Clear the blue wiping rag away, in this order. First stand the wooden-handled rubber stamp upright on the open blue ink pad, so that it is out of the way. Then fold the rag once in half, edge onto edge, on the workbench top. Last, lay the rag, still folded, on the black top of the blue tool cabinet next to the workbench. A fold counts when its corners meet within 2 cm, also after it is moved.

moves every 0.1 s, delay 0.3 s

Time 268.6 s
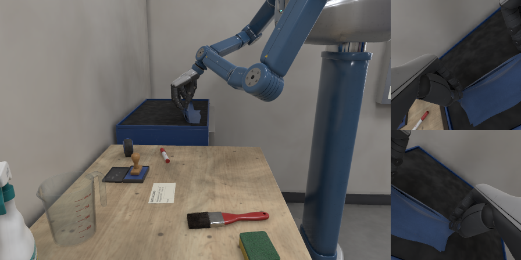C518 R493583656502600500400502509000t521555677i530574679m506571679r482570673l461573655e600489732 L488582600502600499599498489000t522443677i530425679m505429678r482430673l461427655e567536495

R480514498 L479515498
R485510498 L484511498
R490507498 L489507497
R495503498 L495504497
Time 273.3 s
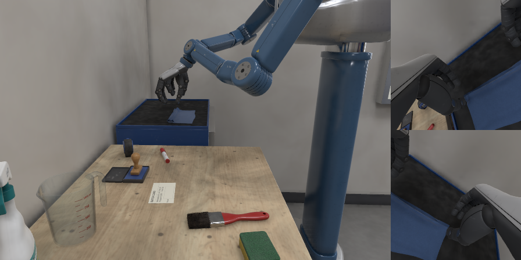C518 R480573656501600500400501510038t521536677i530596678m506596678r482597673l461600655e591489729 L475572601500600500600500490038t521463677i530404678m505404678r482403673l461400655e558532498

hold
hold
hold
hold
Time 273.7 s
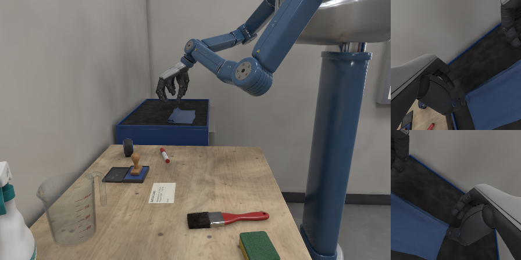C518 R480572656501600500400501510038t521536677i530596678m506596678r482597673l461600655e591488730 L475572601500600500600500490038t521463677i530404678m505404678r482403673l461400655e558532498

hold
hold
hold
hold
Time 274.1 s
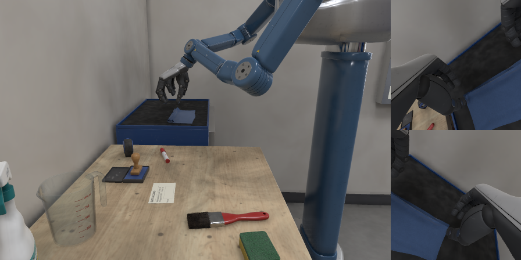C518 R480572656501600500400501510038t521536677i530596678m506596678r482597673l461600655e591488730 L475572601500600500600500490038t521463677i530404678m505404678r482403673l461400655e558532498

hold
hold
hold
hold
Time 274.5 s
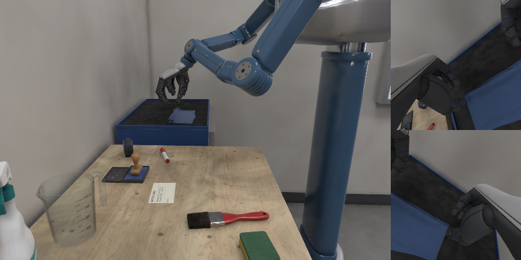C518 R480572656501600500400501510038t521536677i530596678m506596678r482597673l461600655e591488730 L475572601500600500600500490038t521463677i530404678m505404678r482403673l461400655e558532498

done
